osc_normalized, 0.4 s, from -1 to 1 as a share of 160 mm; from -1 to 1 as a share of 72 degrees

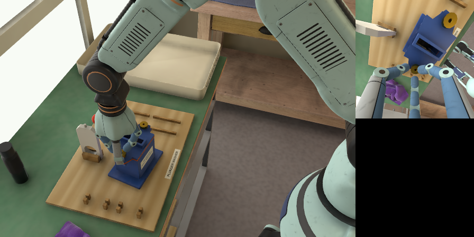R 444 183 134, 0 0 -100, -97 -24 0, 23, tips 0 -21 147, 14 8 142, -18 11 146. Base. Camera 4 525 814, 42 -55 -72, -79 -62 1

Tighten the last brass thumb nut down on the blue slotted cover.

[-0.001, -0.002, -0.002, 0.002, -0.001, 0.004, 0.48, 0.000, 0.000, 0.000, -0.014, 0.001, 0.000, 0.000, 0.000, 0.000, 0.000, 0.000, 0.000]
